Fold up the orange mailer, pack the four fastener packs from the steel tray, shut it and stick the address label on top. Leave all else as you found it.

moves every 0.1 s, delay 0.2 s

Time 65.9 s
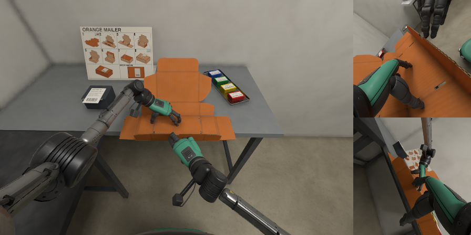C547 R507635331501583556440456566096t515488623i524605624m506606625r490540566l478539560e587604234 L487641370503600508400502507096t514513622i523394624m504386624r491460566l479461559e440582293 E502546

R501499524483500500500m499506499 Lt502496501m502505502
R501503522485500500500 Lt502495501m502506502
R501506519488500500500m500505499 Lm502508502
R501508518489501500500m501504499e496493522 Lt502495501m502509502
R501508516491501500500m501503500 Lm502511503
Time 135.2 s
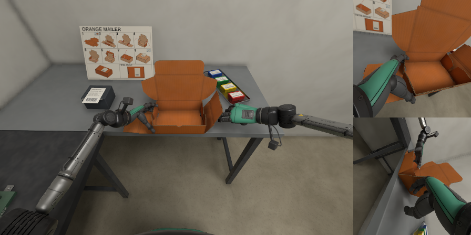C547 R557629364480579558404473504047t515516625i524578625m506578625r490540566l478539560e615556270 L478632364575566497504491400096t494496623i531370606m504366606r488369604l469375583e422602258 E502546

R482483505499498499500
R482484506499498499500
R483486508499498498500
R485488509499499498500
R486489510499500498500m501500500
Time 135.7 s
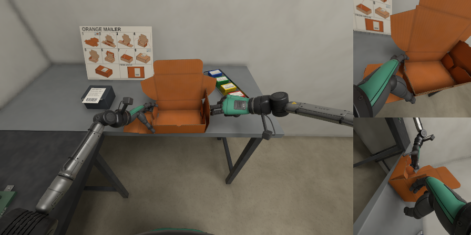C547 R547621367479580556404474501049t515515625i524578625m506580625r490540566l478539560e613551275 L478632364575566497504491400096t494496623i530370606m504366606r488369604l469375583e422602258 E502546

R491493506
R496497503 L501503499
hold
hold
R495503501500496498500m499502500 L502503499
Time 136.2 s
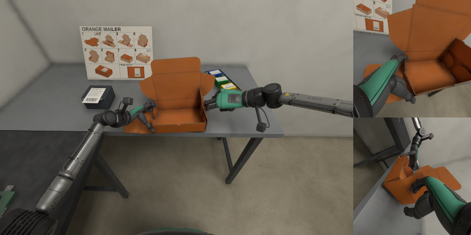C547 R542617370480581555403476501049t515515625i524579625m507578625r490540566l478539560e610548279 L478632364575566497504491400096t495496623i530370606m504366606r488369604l469375583e422602258 E502546

R489505502500493495500 L503503499
R484504503499494494500 L504503500
R481503503499498494500 L504503500
R480503503500500494500i501505501m500503501 L504503500
R479505502500501493500i501509502 L504503499
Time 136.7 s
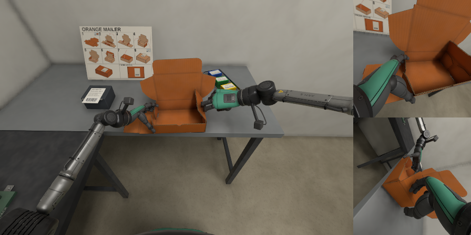C547 R539618371481583553402481495046t515515625i523573624m506578625r490540566l478539560e607547282 L479632364575566497504491400096t494496623i530370606m504366606r488369604l469375583e422602259 E502546

R480507503500502492500i501511501m500501500
R481510503500503492500i501515502m500499500 L503503500
R485513503500503492500i501514501
R489514503500502493500m500499500 Li496500500
R493514504500502494500i501505500 L502503499m502503502
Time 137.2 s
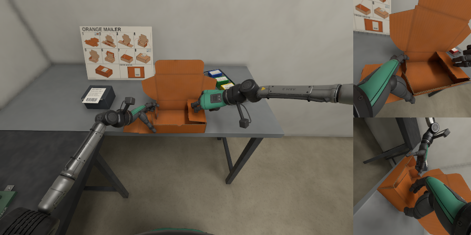C547 R530621372493584553400493498050t515515625i523580626m506580626r490540566l478539560e600541289 L480632364575566497504492400096t494496623i531370607m503366606r488369604l469375583e423603259 E502546

R495514504500502495500i501501500
R496512504500501495500i501499500
R497511503500500495500i501497500
R499507503i500496500
Ri500496500
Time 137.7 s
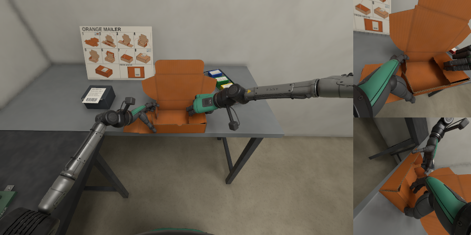C547 R527627373502585553400502500053t515514625i524585626m506579626r490540566l478539560e592538295 L480632364575566497504491400096t494495623i531370606m503365605r488369604l469375583e423603259 E502546

Rt500503499i500500499m500498499
R501501500t501513498i499495499m500493498r500501498l500500498 Lt501496501
Rt502523495i499490499m500489497r500500497l501500497 Lt501494501m502503502
Rt502523496i499488500m500490498 Lt501493501
Rt501518497r500500497l501501497
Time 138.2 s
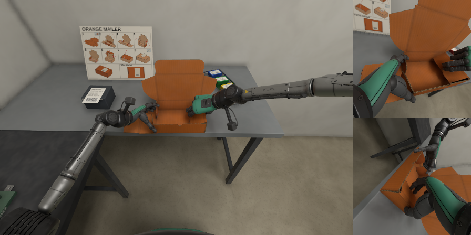C547 R526629374503585553400504500049t515516624i524584625m506577625r490540566l478539560e590537296 L480632364575566497504491400096t495495624i531369606m503365605r488369604l469375583e423603259 E502546

R497500500500500500500t500510499i500496500m500500501r500500497 Lt502495502
Rt500506499i500499499m500503501r500500497l501500498
R496501500t501508498m500502501r500500497l500500498
R497504501500500498500t502523494i500492499m500495499l500500498
R499507502500500497500t504538485i499485497m500486495r500501498
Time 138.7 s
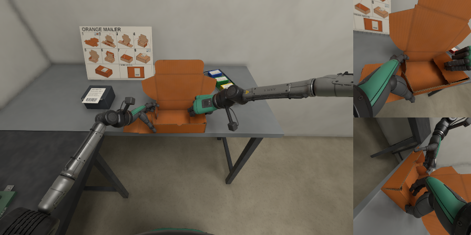C547 R527629374504584553400504501037t515521624i523577625m506570624r490540561l479540555e590537296 L480632364575566497504491400096t494493624i531369606m503364605r488369604l469375583e422603259 E502546

R499508502500499496500t505542483i499482497m499485494r500501498l500501498
R498509502499499496500t506541482i499480495m499485495
R496510501499499496500m499485495r499501498
R496512501499499496500t507534483i499488496l500501499
R498515502499499495500
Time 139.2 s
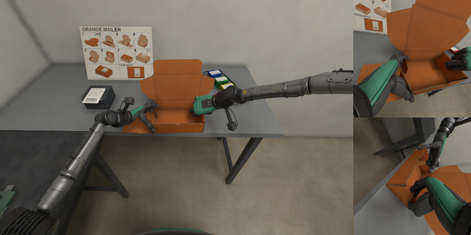C547 R528630375508584554400509501012t513534621i523563623m505560621r490541558l479541552e587536298 L479632364575566497504491400096t492492623i531369606m502364604r488369604l469375583e422603259 E502546

R500518503499500495500t507536482r500501499 Lt504498501
R501521504499500495500
R503523504499500495500r500502499
R504525505498499495500
R505526505497499495500
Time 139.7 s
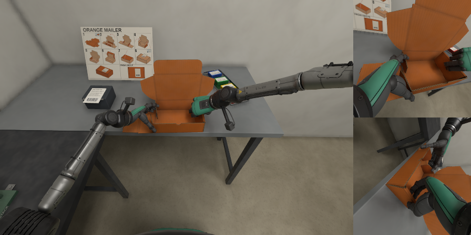C547 R528631377513582556401515501013t513531623i522561622m505557619r490542556l478542551e583534301 L480632365575566497504491400096t494491624i531369605m502364604r488369604l469375583e423603261 E502546

R506525504
R507524504
R508524503497500499500
R509524503
hold
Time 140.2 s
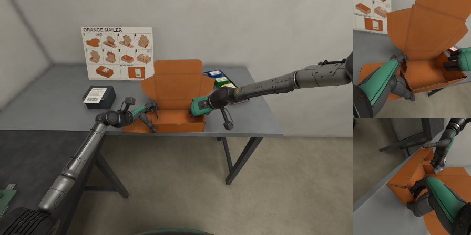C547 R528632377515582556402518500013t514530623i522561622m505556618r490543556l478542551e581533302 L480632365575566497504491400096t495491624i530369605m502364605r488369604l469375583e423603261 E502546

R509524504 Lm503503502
R510524504497501499500
hold
hold
R511524504497500499500
hold
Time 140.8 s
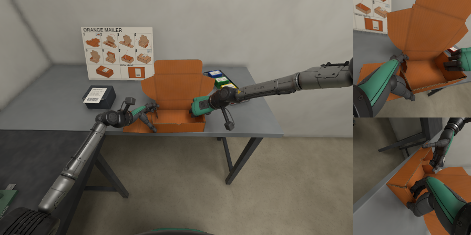C547 R529632377514582556401517500013t514531623i522562622m505557618r490543556l478542551e582534301 L480632365575566497504491400096t495490624i530369605m502364605r488369604l469375583e423603261 E502546

R512524503
R508521501497500499500
R507516499 Li497500500
R504513499498500499500 Lm502503502
hold
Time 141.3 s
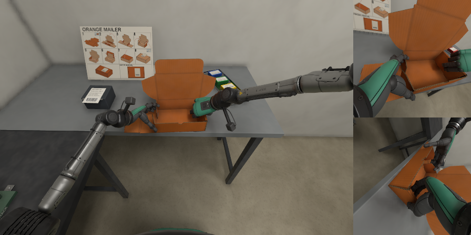C547 R530634377513582555401516500017t513531623i522565623m504562623r490543556l478542551e583536299 L480632364575566497504491400096t496490624i531369606m503365605r488369604l469375583e423603259 E502546

hold
R501501502500500500500 L501501502500500500500
Li496501501
Ri499486496m501484493
Rt507538480i498483494m500480491 Lt501497501m502502502
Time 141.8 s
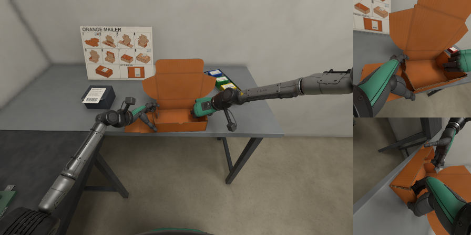C547 R531634377512582555401515500016t513532623i522565623m505562623r490543556l478542551e585537299 L480632364575566497504491400096t496489624i531369605m503365605r488369604l469375583e423603259 E502546

Lt501494501
Rt506532483m498481492 Lt502494501i497501501
hold
hold
R498503501499500502500t504526487i500491497m498487493 L501498503501499500500t501497501m502502502
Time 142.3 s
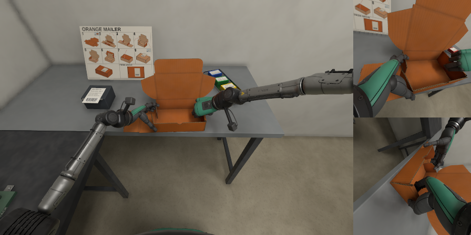C547 R531634377512582556401515500004t515539621i522558622m508558623r490543556l478542551e585537298 L480632364575566497504492400096t496489624i531369606m502365605r488369604l469375583e423603259 E502546

R498504501498500504500t502509497i500497499m500495498 L501495505503497500500t500499500i499500500m501501500
R498505501498499505500t500499500i500501500m501501500 L502491506505497501500t501501500i501500500m500500499
R499505501499499506500 L501487506506497501500t501503499i501499499m499499499
R499505501499499506500 L498482504506499501500t500503500i501500500
R500503502499500506500m501500500 L492480500505501500500t500503500
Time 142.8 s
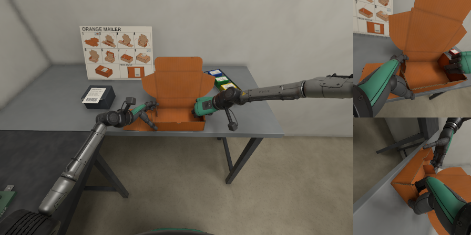C547 R531634377509583555401511499006t514537622i522559622m506557623r490543556l478542551e587540297 L480630365575566502507495400096t495488624i530369606m503365605r488369604l469375583e423603258 E502546

R500502502499499505500 L477485494505502500500t504513498i497500500m501502501
R500502501499499505500t502499501i502506502m499501501r500497510l501497508 L462493489504502500500t509526494i494501501m502503503
R499502501499499506500t502505500i501504502m499498500r500497508l501498506 L452498486504501500500t512536487i493501501m502504503
R499502501499500506500t503511497i500499501m499495498r500499503l500499503 L454499486503501500500t512532485i494501501m501503502
Rt502512496r500501497l501501498 L470500491t510521488
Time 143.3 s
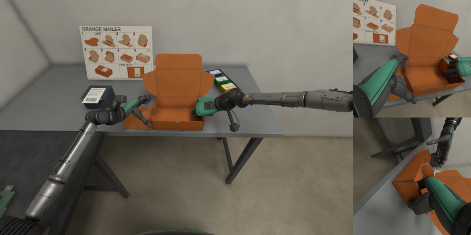C547 R530636378500585553400502498009t514536622i522561623m507559624r490542558l478541553e590548295 L472623364574567508506504400096t500502623i528369606m503366606r488369604l469375583e417602254 E502546

Rt501509497m499497499 Lt507510492m500501500
Rt501505499i501501500m499498500r500501497l501501498
Rt501502500i501503501m500500501l500500498 Lt502502498
Rt501501500i501504501r500500498l500500498 Lt501501500
Rt500499500r500499500l500500499
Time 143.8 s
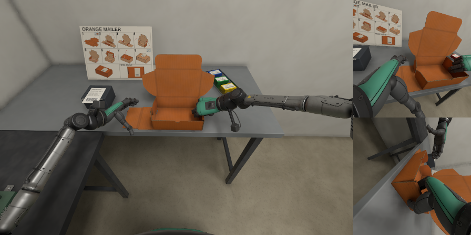C547 R530636378496585553400496498007t515537623i523560624m506558624r490542559l479540554e591551294 L459622361574566509506507400096t514535606i522370607m504369608r488369604l469375583e410600249 E502546

Rt500499500i500502500m500501500r500499501l500500501 L500500500
Rr500499503l500500502 L500499498
Rr500499504l500499503
L500499499
Rt500497501m500503501r500499504l501500502
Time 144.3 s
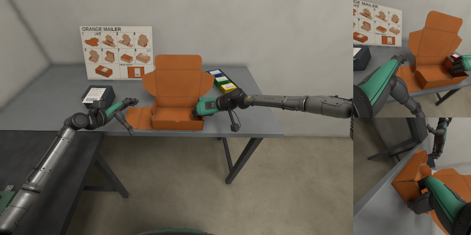C547 R530636378496585553400496498012t515535623i523565625m506559625r490542558l478540554e591552294 L460622360574566509506507400096t515536606i522370607m504369608r488369604l469375583e410600249 E502546

Rt500495501i500498500l500500502
Ri500498501m500503500r500500504
R500504500r500500504l500500502
R500507500r500500505
R499510500r500500505l501500502
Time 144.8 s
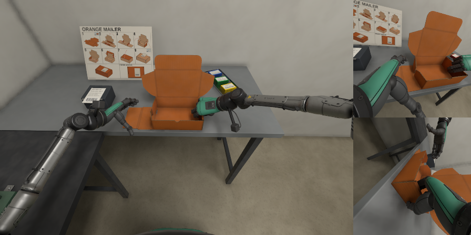C547 R530636378496585553400496498016t515532624i523564625m506562626r490540561l478540557e591552294 L459622360574566509506507400096t515536606i522370607m504369608r488369604l469375583e410600248 E502546

R499512500r500500506
R499515500r499500507 L500501501
R499516500
R500518500498499499500r500500508
R500519500
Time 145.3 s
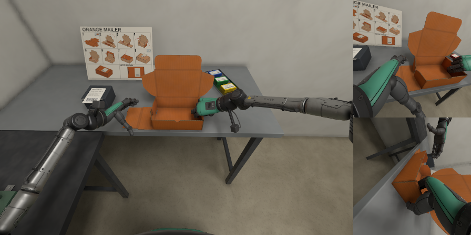C547 R530636379495584554400495498017t515531624i523563626m506563625r490540563l479539559e591553294 L459622360574566509506507400096t515536606i522370607m504369608r488369604l469375583e410600249 E502546

Rr500501509
R500520500
Rr500501510
R500521500
Rr500501511
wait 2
Rr499502512 Li500501501
